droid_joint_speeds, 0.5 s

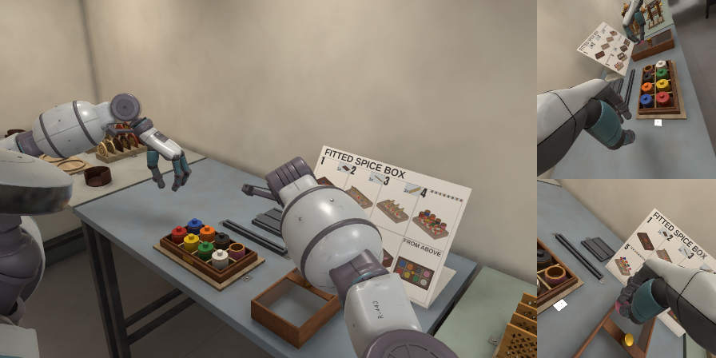R joints 130 29 -83 107 68 -72 48, 749 91 924, 0 0 -100, 84 55 0, 2, tips 22 46 153, 34 65 155, 9 70 155. L joints -13 82 68 110 109 -75 -29, 577 538 944, 0 0 -100, -74 67 0, 25, tips 21 -35 153, 30 -80 155, 6 -80 155. Torso joints 254. Base. Camera 238 -608 1511, 47 77 -43, 86 -51 1

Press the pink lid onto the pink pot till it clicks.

[0.04, -0.40, -0.04, 0.00, -0.12, -0.14, 0.39, 1.00, 0.000, 0.000, 0.000, 0.000, 0.000, 0.000, 0.000, 0.000, 0.000, 0.00, 0.00, 0.00, 0.00, 0.00, 0.00, 0.00, 0.79, 0.000, 0.000, 0.000, 0.000, 0.000, 0.000, 0.000, 0.000, 0.000, -0.001, 0.000, 0.000, 0.000]
